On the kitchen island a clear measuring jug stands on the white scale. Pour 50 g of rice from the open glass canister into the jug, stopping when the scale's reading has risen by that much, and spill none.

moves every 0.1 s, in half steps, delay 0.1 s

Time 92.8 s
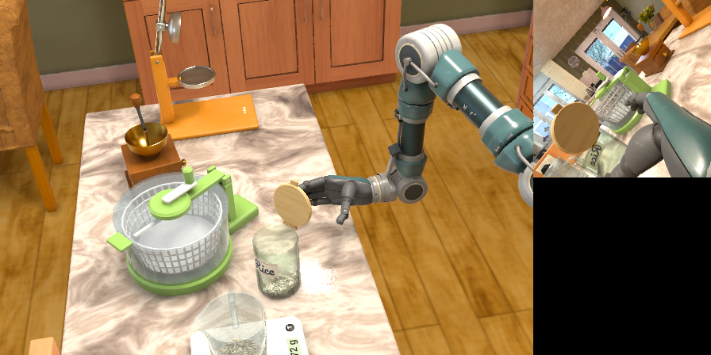C538 R513748536433504425425498567096t516481619i521613620m503614621r488614617l472611597e572670554

done
